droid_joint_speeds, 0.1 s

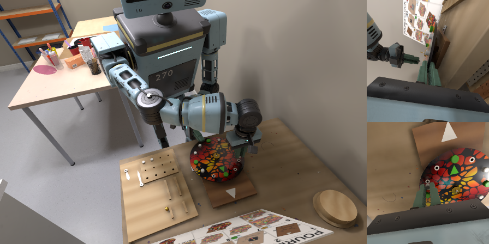R joints 104 0 -85 55 -100 90 -110, 583 11 76, 0 -1 -100, -26 -97 1, 12. L joints 24 4 -64 104 -80 -61 -13, 413 -47 34, 100 -8 0, 0 -1 -100, 6. Torso joints 448. Base. Camera 873 -361 685, -65 33 -69, 51 85 -8

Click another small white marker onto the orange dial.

[-0.05, -0.03, -0.03, -0.07, -0.03, -0.06, -0.03, 1.00, 0.00, 0.00, 0.00, 0.00, 0.00, 0.00, 0.00, 1.00, 0.000, 0.000, 0.000, 0.00]
